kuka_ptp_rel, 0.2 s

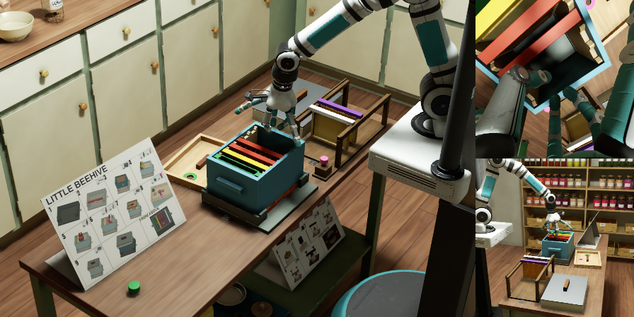R joints -29 13 120 -3 39 121, 483 222 205, 14 4 -99, 1 -100 -3, 26, tips 0 -22 146, 112 -36 129, 12 17 146, -12 17 146, -112 -36 129. Torso joints 691. Base. Camera -604 1850 1488, 49 -65 -58, -80 -60 0

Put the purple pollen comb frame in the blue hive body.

PTP_REL {A1 4.57, A2 -6.93, A3 10.00, A4 -2.59, A5 -10.12, A6 -2.11}
GRIP(28.2)
